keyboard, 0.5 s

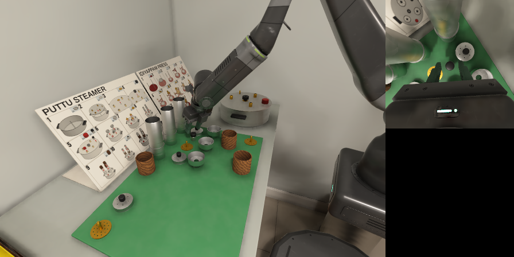R -16 402 689, -22 93 30, 80 0 59, 43. Base. Camera 468, -2 50 86, 100 4 0

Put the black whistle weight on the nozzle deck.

> f25
